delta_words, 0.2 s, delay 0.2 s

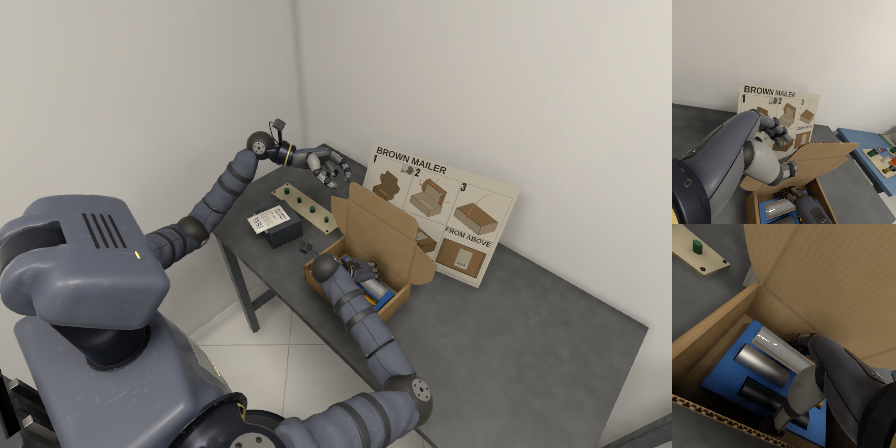R 40 845 585, 2 100 1, 72 -3 70, 96, tips 15 -21 118, 21 114 120, 4 113 122, -12 112 119, -28 106 101. L 2 586 736, 63 42 -65, -71 0 -70, 30, tips 15 -24 124, 23 -69 125, 6 -70 125, -10 -40 66, -22 -39 60. Base. Camera 865, -1 71 70, 100 1 0

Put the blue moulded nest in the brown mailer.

R left 1 up 21 near 1 tipaway 2 tipright 2t500503501i500497501m500498501r500499500l500498501 L up 1 near 1 open 1t500500500i500500500m500500500r501500500l500500501 B500500500
